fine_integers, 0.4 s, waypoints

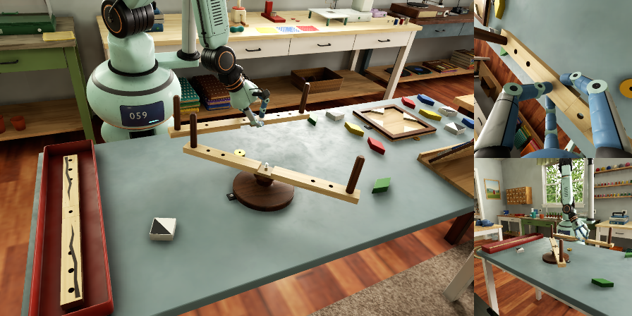R 278 336 870, -1 59 -81, 1 -81 -59, 22, tips 0 -9 140, 23 8 146, -22 7 145. Base. Camera 1099 -121 1371, -74 35 -58, 39 92 6
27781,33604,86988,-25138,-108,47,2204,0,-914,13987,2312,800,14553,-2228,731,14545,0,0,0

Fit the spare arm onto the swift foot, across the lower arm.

26883,23298,99234,-24793,-3534,1271,730,0,-1013,14109,-1088,0,12553,1171,-68,12544,-4,1,0
